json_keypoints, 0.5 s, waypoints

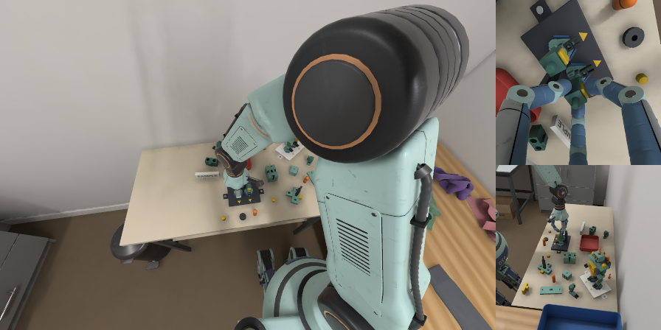R 322 230 82, 2 -1 -100, -57 82 -1, 19, tips 0 -18 146, 15 8 145, -16 9 146. Base. Camera 43 206 705, 53 -3 -85, -6 -100 0
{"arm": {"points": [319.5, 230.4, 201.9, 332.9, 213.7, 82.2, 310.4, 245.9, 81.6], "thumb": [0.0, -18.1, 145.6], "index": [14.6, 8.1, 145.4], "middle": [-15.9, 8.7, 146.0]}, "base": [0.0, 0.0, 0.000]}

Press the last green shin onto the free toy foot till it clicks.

{"arm": {"points": [319.4, 230.6, 188.1, 327.7, 221.2, 68.3, 315.5, 238.8, 68.0], "thumb": [0.0, 6.0, 132.5], "index": [-10.5, -7.0, 127.3], "middle": [11.8, -10.6, 124.4]}}
